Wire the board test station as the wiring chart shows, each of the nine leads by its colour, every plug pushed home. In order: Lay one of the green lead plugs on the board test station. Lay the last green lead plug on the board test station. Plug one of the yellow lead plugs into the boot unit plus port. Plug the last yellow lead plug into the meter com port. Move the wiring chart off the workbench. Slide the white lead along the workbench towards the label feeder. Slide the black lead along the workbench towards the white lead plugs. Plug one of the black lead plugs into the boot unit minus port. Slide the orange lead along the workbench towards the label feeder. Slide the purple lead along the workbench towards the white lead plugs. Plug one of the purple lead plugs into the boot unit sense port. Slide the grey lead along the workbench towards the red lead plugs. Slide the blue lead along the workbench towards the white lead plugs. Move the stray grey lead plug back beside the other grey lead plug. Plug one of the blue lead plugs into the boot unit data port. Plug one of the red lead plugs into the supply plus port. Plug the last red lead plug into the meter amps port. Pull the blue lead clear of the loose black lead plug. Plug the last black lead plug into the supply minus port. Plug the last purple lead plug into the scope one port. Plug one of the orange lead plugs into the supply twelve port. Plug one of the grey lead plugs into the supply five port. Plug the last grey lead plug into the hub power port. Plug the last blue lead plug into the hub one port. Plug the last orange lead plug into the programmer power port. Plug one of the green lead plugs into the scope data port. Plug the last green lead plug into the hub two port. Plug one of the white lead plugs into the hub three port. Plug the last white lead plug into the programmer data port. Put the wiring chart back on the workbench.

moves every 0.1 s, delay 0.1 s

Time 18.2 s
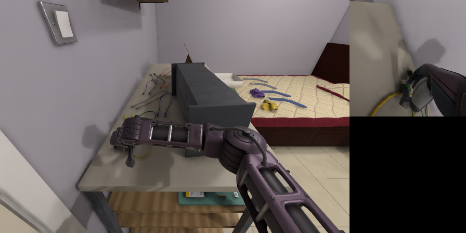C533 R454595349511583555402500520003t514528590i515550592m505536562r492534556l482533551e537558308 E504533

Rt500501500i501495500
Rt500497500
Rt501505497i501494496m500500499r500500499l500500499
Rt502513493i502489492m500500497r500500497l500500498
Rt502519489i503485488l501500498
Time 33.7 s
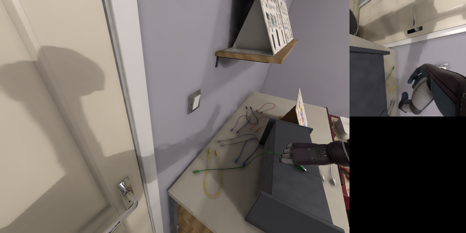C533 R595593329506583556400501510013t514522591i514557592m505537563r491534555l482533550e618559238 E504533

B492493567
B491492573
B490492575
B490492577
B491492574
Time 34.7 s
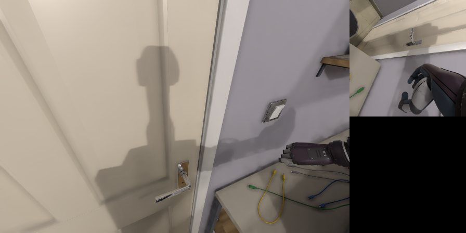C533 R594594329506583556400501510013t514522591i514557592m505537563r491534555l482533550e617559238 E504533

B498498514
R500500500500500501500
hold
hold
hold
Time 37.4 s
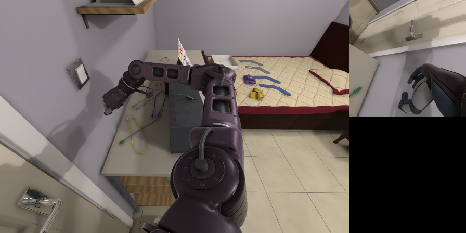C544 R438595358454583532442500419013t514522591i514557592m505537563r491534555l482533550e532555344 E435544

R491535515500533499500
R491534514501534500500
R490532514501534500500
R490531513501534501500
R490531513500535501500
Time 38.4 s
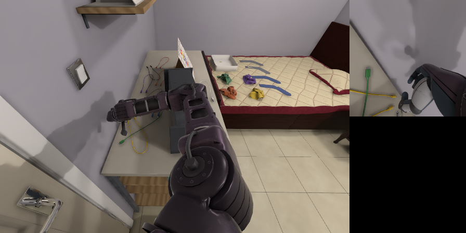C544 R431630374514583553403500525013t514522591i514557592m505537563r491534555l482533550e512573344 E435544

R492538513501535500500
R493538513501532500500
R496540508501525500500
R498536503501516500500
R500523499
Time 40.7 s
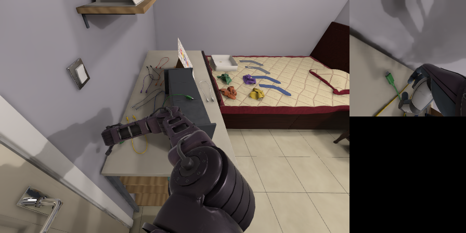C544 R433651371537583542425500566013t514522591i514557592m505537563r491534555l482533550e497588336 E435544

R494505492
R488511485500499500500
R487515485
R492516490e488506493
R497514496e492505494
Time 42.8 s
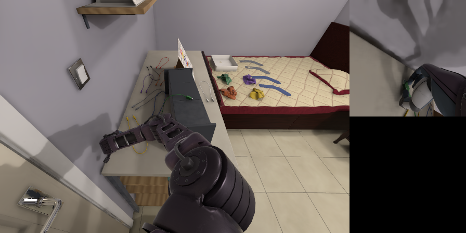C544 R428660367537583542424500565005t515527591i515551591m505537563r491534555l482533550e491592332 E435544

Ri500499500
Rt500506497i501494497m500500499r500500499l500500499
Rt501514493i502489493m500500497r500500497l500500498
Rt502518490i503485489l501500498
R500500499t502512494i503488493m500500497l501500498
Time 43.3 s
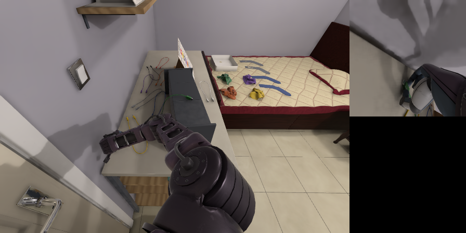C544 R428660367537583542424500566003t514527590i515549591m505537561r491534554l482533549e491592332 E435544

Rt501509497i501491496m500500497r500500498l501501498
Rt501508497i502492496r500500498
Rt501510496i502490495m500500497r500500498l500500498
Rt501512494i502488493r500500498l500500498
Rt501514493i502487492m500500497r500500498
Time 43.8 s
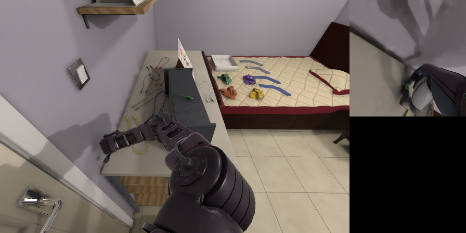C544 R428660367537583542424500566003t515527590i516549591m506537557r491534551l482534546e491592332 E435544

Rt502515492i502485491r500501498l500500498
Rt502517490i501484489m500500498r500501498
R505491499t503518490m500501498l500501498
R515472501r500501498
R523456504t503516491i503485490
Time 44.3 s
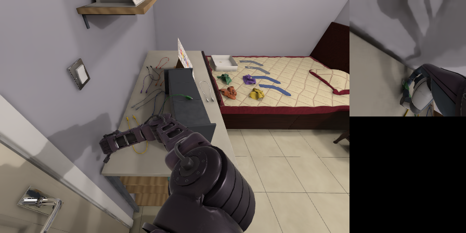C544 R429659367537583542424500565003t514527590i516548591m506537554r491535548l482534544e492592332 E435544

R528451508500499500500t503517490i503484488r500501499
R531452512500498500500t503518489i504483488
R532454517i504483488
R533457519500498499500
R533459521500498499500
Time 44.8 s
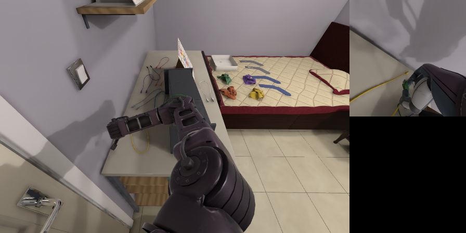C544 R442638371535583543423500564003t516527590i515548591m506538553r492536547l482535543e509579342 E435544

R534459523500498500500
R534460524500498500500t501516491i504485490
R534461525500497500500t500511494i502489493
R534462525t500508496i502492495
R535464526500498500500
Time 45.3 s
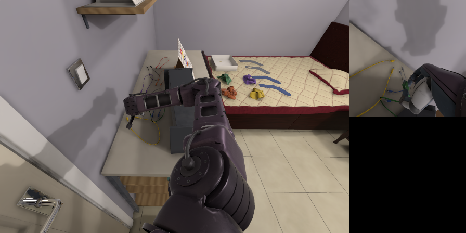C544 R458618383534583544420500561003t516527590i516548591m506538553r492536547l482535543e528564344 E435544

R537466527500498500500
R539469528500497500500
R539473529500497500500t501509496i501491495
R540477530501497500500t501511495i501489494e525482489
R541481531t501512494i501488492
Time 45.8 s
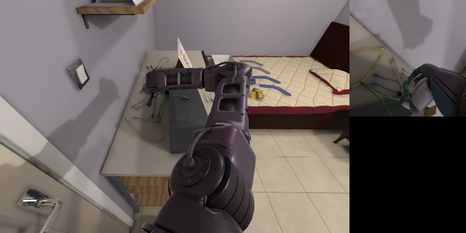C544 R477603397532583545418500557003t515527590i517548591m506538553r492536547l482535543e543550340 E435544

R543485532500498500500t502514493i501486491
R544490533500497500500t502516491i502485489
R545495533500497500500t503518489i504483488
R545501533501498500500
R545505533501498500500
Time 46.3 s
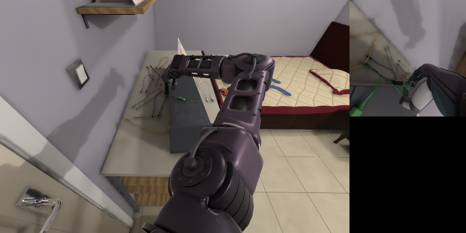C544 R498596413529583547415500553003t515527590i516548592m506538553r492536547l482535543e551544335 E435544

R544508532501498499500
R542512528500498499500
R538516523500498500500
R525518512501498500500
R509518498
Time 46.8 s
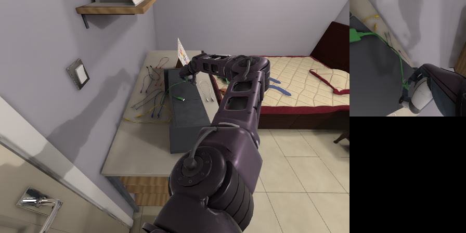C544 R519602428528583548414500550003t516527590i515548591m506538553r492536547l482535543e550547336 E435544

R496516487t500516491i503485490
R493513485t499511494i502489493
R493508489t499509496i502491495
R496504494t499508496i500492495
Rt501507497i499492495
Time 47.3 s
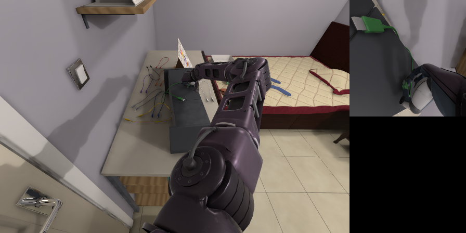C544 R520609426527583549413500549003t515527590i518548592m506538553r492536547l482535543e550546336 E435544

hold
hold
hold
hold
R497499498
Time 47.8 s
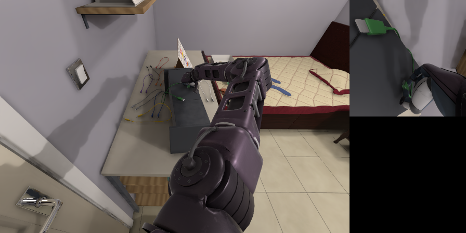C544 R520609425527583549413500549004t515527590i516548591m506538553r492536547l482535543e550546336 E435544

R496498498
hold
hold
hold
Rt501505498i501495497
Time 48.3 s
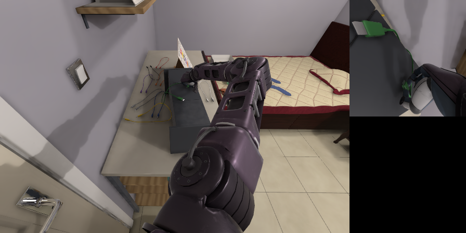C544 R519609425527583549413500549004t515527590i516548591m506538553r492536547l482535543e550546336 E435544

Rt500501500i500499500
Rt500498500i500502500
Rt500496500i500504500
Rt499493500i499510500m500500501r500499501l500500501
Rt499492500i498511500m500499505l501498502
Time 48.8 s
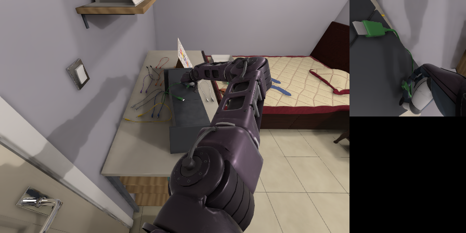C544 R520609425527583549413500549007t515525591i516550592m506538553r492536547l482535543e550546336 E435544

Rt499495500i498507500m500498506r500498505l501498504
Rt500499500m500499506r500499504l500499503
Rm500500505l500500502
Rr500500502l500500501
Rl500500501
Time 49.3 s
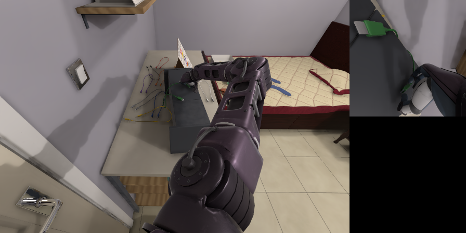C544 R520609425527583549413500549017t514519591i514560592m506536560r492534551l482533547e550546336 E435544

R499499498m500500501r500500502l500500501
Rr500500502l500500501
R499497498l501500501
R499495498r500500502l501500501
R499489498l501500501
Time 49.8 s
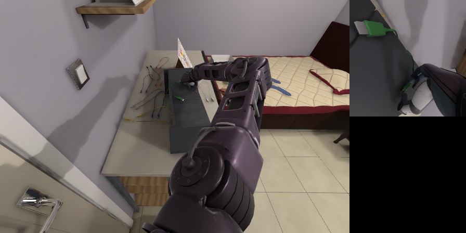C544 R520608425527583549413500549017t514519591i514560592m506536562r492534554l482533548e551546336 E435544

R498483498l500500502
R498477499
R498478498
R499485499
hold
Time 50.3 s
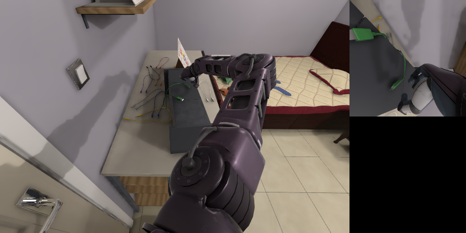C544 R520601425527583549413500549017t514519591i514560592m505536562r492534555l482533550e552543335 E435544

hold
hold
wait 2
R498499498
R492499500
R481497502500499501500
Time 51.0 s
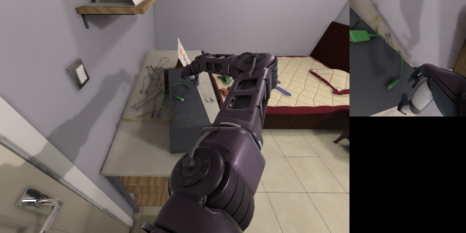C544 R519599425527583549413500549017t514519591i514560592m505536562r492534555l482533550e552543335 E435544

R466495506500499502500
R452492508501499504500
R441490509502501505500
R436488509502504507500
R434489509501507509500
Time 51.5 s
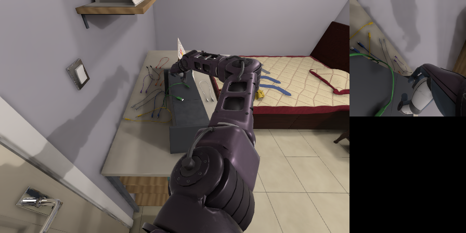C544 R499596429523584550413494549017t514519591i514560592m505536562r492534555l482533550e541551341 E435544

R438491507501511512500e456531513
R443494505499516514500e455533508
R454502503497520515500e455533505
R464508501495523516500e456532501
R473516498494525515500e458532497
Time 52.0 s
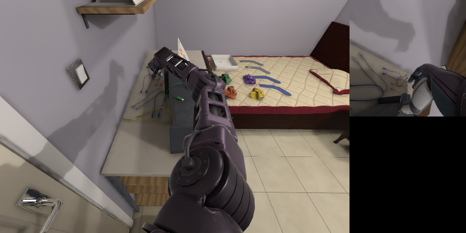C544 R474594432516589544428480566017t514519591i514560592m506536562r492534555l482533550e524563345 E435544

R482523495492526514500e462530494
R488528492491525512500e467526492
R493529491492522510500e472523492
R497525491493518507500e479517492
R499519491495513504500e485512495
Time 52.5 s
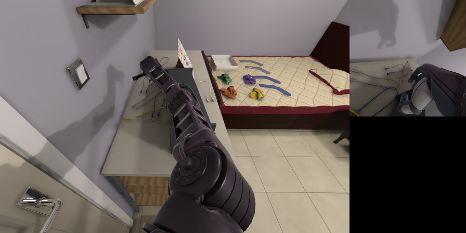C544 R464605430509596525466479592017t514519591i514560592m506536562r492534555l482533550e507577342 E435544

R500511494497507502500
R500504496499503501500
hold
hold
hold
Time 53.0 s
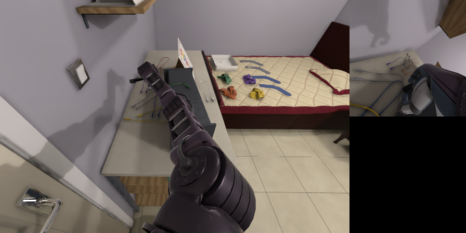C544 R464611428507598519479483596017t514519591i514560592m506536562r492534555l482533550e503580340 E435544

hold
hold
R502499499
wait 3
R499498498
R495497498500500501500
R487493496501499504500e492502498
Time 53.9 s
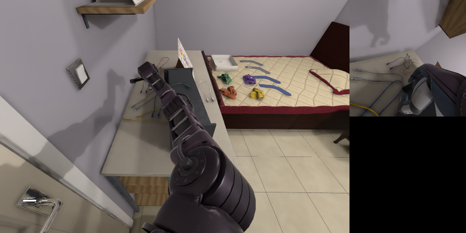C544 R464610428507598519479483596017t514519591i514560592m505536562r492534555l482533550e503580340 E435544

R476489493503499509500e487508495
R467484490504500513500e482512492
R463479489505501517500e477514489
R464476488505503520500e472516486
R471476488504506522500e469517482
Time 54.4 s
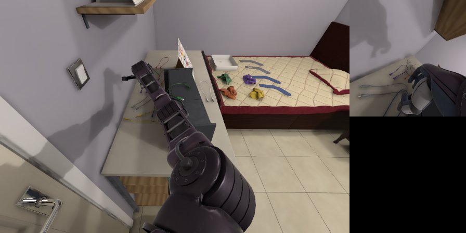C544 R450603424488596524483474595017t514519591i514560592m506536562r492534555l482533550e494586336 E435544

R481480488502510523500e467518478
R494489488500514523500e466518475
R506501488497517522500e467518472
R517514486494519519500e468516470
R524527483491520516500e470515469
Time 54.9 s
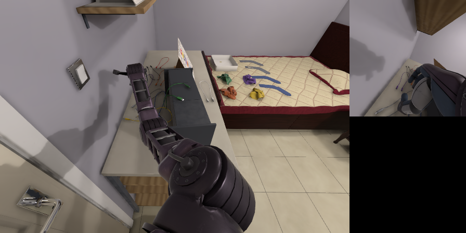C544 R444598420458585531514473595017t514519591i514560592m506536562r492534555l482533550e478595323 E435544

R527536480489520512500e474512469
R527542477488519509500e477510471
R525541476489516505500e481507474
R520536478490512503500e486505480
R514526483493509501500e491503486
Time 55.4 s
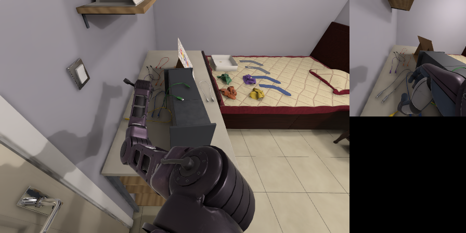C544 R455614411452582530544493590017t514519591i514560592m506536562r492534555l482533550e468600311 E435544

R508514490496505500500e495501493
R503505495498502500500
hold
hold
hold
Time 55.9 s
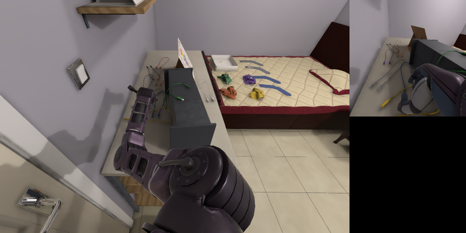C544 R459622406453584528551500586017t514519591i514560592m506536562r492534555l482533550e466600307 E435544

B496495507
B489484520
B481471536
B475460548
B470453557
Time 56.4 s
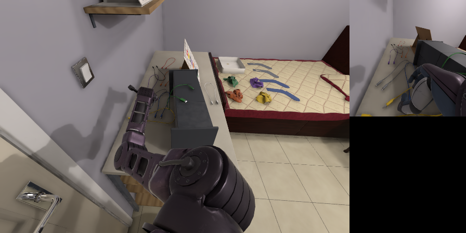C544 R460621407453584528551500586017t514519591i514560592m506536562r492534555l482533550e467600308 E435545

B469451559
B471454555
B477463545
B484475532
B492488516
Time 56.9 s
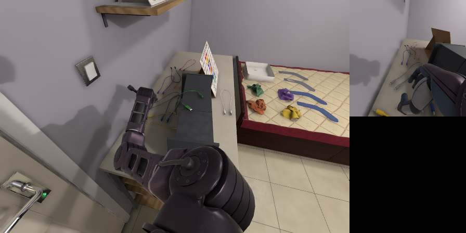C544 R458622406453584527551501586017t514519591i514560592m506536562r492534555l482533550e464600306 E435544

hold
hold
hold
hold
hold
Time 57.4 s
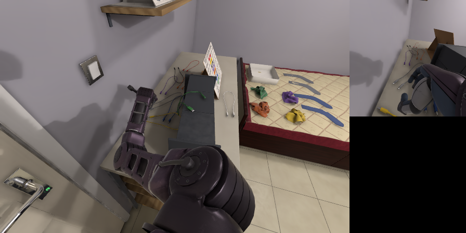C544 R459622406453584528551500586017t514519591i514560592m506536562r492534555l482533550e466600307 E435544

hold
hold
hold
hold
hold
R500502499
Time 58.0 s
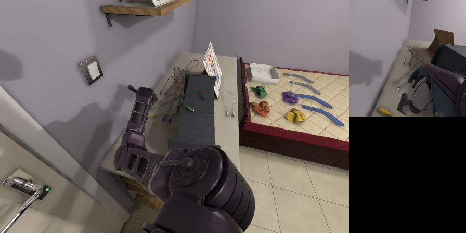C544 R459622406453584528551500586017t514519591i514560592m506536562r492534555l482533550e466600307 E435544

R500508499e501509501
R500516499e500518501
R501523499e500525501
R500528499e501526500
R500528499e502526500
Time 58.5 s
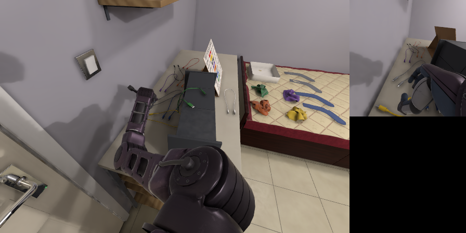C544 R459622406453584528551500586017t514519591i514560592m506536562r492534555l482533550e466599307 E435544

R500526498e501524500
R501523499e501523500
R500521499e500522501
R500521499e500523501
R500523499e500524501
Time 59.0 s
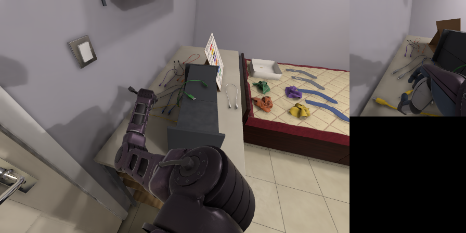C544 R459623406453584528551500586017t514519591i514560592m506536562r492534555l482533550e466601307 E435544

R500523498e501524500
R500520499e500522501
R500513499e499519502
hold
R501500499
